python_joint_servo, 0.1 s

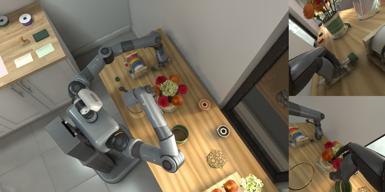R joints 107 89 -52 128 -76 97 -112, 350 -113 322, 0 1 -100, 100 -1 0, 31, tips 17 13 123, 26 79 125, 6 44 75, -13 40 67. L joints 81 35 -69 48 125 -80 -79, 667 94 32, -1 -4 -100, 23 97 -4, 6, tips 17 -34 123, 24 -58 124, 6 -57 125, -13 -42 57. Torso joints 580. Base. Camera 42 -502 1558, 22 30 -93, 73 -68 -4
right.servo_j([1.875, 1.547, -0.909, 2.227, -1.333, 1.689, -1.958])
right.gripper.move(0.031)
right.move_thumb(0.017, 0.013, 0.123)
right.move_index(0.026, 0.079, 0.125)
right.move_middle(0.006, 0.044, 0.075)
right.move_ring(-0.013, 0.040, 0.067)
left.servo_j([1.412, 0.616, -1.204, 0.835, 2.179, -1.405, -1.382])
left.gripper.move(0.006)
left.move_thumb(0.017, -0.034, 0.123)
left.move_index(0.024, -0.058, 0.124)
left.move_middle(0.006, -0.057, 0.125)
left.move_ring(-0.013, -0.042, 0.057)
torso.move(0.580)
base.move(0.000, 0.000, 0.000)

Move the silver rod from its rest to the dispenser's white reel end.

right.servo_j([1.876, 1.547, -0.908, 2.229, -1.332, 1.690, -1.957])
right.move_thumb(0.017, 0.014, 0.123)
right.move_middle(0.006, 0.044, 0.074)
left.servo_j([1.417, 0.654, -1.203, 0.903, 2.180, -1.386, -1.345])
left.gripper.move(0.000)
left.move_thumb(0.019, -0.054, 0.116)
left.move_index(0.023, -0.048, 0.120)
left.move_middle(0.006, -0.046, 0.120)
left.move_ring(-0.013, -0.041, 0.057)
